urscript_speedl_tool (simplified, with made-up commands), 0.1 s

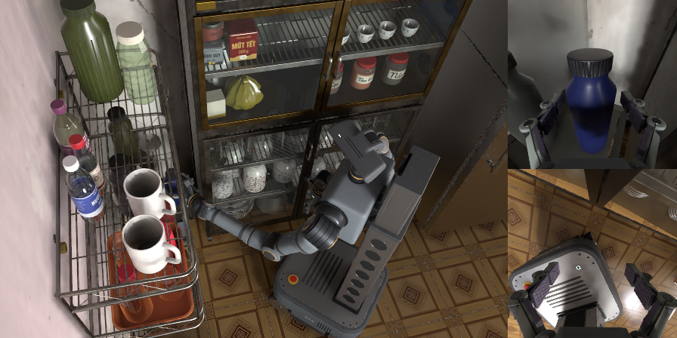R 369 1926 1175, 0 100 0, 83 0 55, 106. L -285 1704 1148, -67 21 72, 73 -1 68, 94. Camera 2326, 3 81 58, 100 -4 0

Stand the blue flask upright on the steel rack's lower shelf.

right: speedl(in_tool([0.000, 0.000, 0.000, 0.00, 0.00, 0.00]), a=5)
right: rq_move(0)
left: speedl(in_tool([-0.012, -0.009, -0.128, 0.01, -0.06, 0.03]), a=5)
left: rq_move(29)
